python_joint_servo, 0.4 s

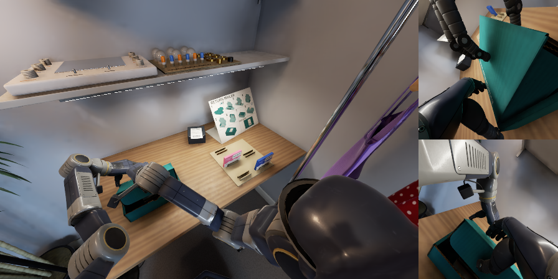R joints -13 30 -24 100 -5 -80 20, 525 30 149, 21 7 -97, 93 28 22, 58, tips 15 9 124, 21 82 125, 4 82 125, -12 83 122, -27 85 109. L joints -15 58 35 45 9 -87 -96, 645 74 68, 21 1 -98, -9 100 -1, 96, tips 14 13 123, 21 -106 124, 4 -106 126, -13 -107 122, -28 -102 103. Torso joints 579. Base. Camera 106 -44 651, 66 -40 -64, -52 -86 0
right.servo_j([-0.223, 0.521, -0.414, 1.749, -0.088, -1.403, 0.357])
right.gripper.move(0.058)
right.move_thumb(0.015, 0.009, 0.124)
right.move_index(0.021, 0.082, 0.125)
right.move_middle(0.004, 0.082, 0.125)
right.move_ring(-0.012, 0.083, 0.122)
right.move_little(-0.027, 0.085, 0.109)
left.servo_j([-0.269, 1.004, 0.603, 0.781, 0.163, -1.520, -1.676])
left.gripper.move(0.096)
left.move_thumb(0.014, 0.013, 0.123)
left.move_index(0.021, -0.106, 0.124)
left.move_middle(0.004, -0.106, 0.126)
left.move_ring(-0.013, -0.107, 0.122)
left.move_little(-0.028, -0.102, 0.103)
torso.move(0.579)
base.move(0.000, 0.000, 0.000)

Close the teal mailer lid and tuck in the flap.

right.servo_j([-0.190, 0.246, -0.457, 1.812, -0.281, -1.029, 0.411])
right.gripper.move(0.042)
right.move_thumb(0.015, 0.016, 0.124)
right.move_index(0.021, 0.081, 0.125)
left.servo_j([-0.269, 1.001, 0.604, 0.783, 0.164, -1.522, -1.675])
left.move_thumb(0.016, 0.012, 0.124)
left.move_middle(0.004, -0.106, 0.125)
left.move_little(-0.028, -0.105, 0.102)
